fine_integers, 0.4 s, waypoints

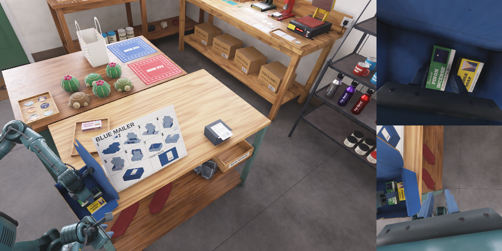R 388 -266 113, 41 11 -91, 5 -99 -11, 28. L 419 -34 16, 15 -1 -99, 0 -100 0, 51. Base. Camera 339 -695 1054, 52 46 -72, 69 -72 4
38846,-26608,11287,-29619,-338,-6335,2786,41940,-3376,1639,31281,-68,2302,5086,0,0,0

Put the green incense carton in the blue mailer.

38844,-26607,11279,-29623,-340,-6333,2786,41998,-3287,3782,31263,-70,2314,5901,-4,-12,1
